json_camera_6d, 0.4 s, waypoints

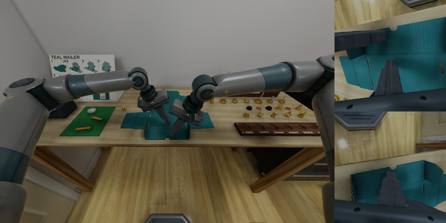R 24 101 527, -38 69 62, -90 -43 -7, 0. L 4 51 576, 44 69 58, -90 34 28, 0. Base. Head 0 40. Camera 451, 0 -76 -65
{"right": {"position": [0.024, 0.101, 0.527], "rotation": [-0.219, 0.585, -0.781, -0.901, -0.429, -0.068], "gripper": 0.000}, "left": {"position": [0.004, 0.051, 0.576], "rotation": [-0.001, 0.642, -0.767, -0.897, 0.338, 0.284], "gripper": 0.000}, "base": [0.000, 0.000, 0.000], "head": [-0.001, 0.701]}

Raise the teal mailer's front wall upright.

{"right": {"position": [0.032, 0.121, 0.501], "rotation": [-0.549, 0.432, -0.715, -0.775, -0.583, 0.243], "gripper": 0.015}, "left": {"position": [0.025, 0.044, 0.621], "rotation": [-0.001, 0.648, -0.762, -0.885, 0.353, 0.302], "gripper": 0.000}, "base": [0.000, 0.000, 0.000], "head": [-0.002, 0.700]}
